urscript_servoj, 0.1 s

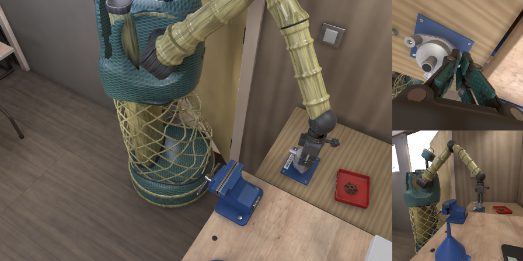R joints 139 -2 -26 107 30 -40 147, 692 -428 101, 0 1 -100, -18 -98 -1, 6. Torso joints 612. Base. Camera 468 -1265 1199, -15 62 -77, 97 23 0
servoj([2.4282, -0.0410, -0.4588, 1.8669, 0.5307, -0.6939, 2.5652])
rq_move(242)
set_torso([0.612])
set_base([0.000, 0.000, 0.0000])

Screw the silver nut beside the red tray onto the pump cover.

servoj([2.4300, -0.0364, -0.4563, 1.8682, 0.5241, -0.6911, 2.5513])
rq_move(212)
set_base([0.000, 0.000, 0.0001])
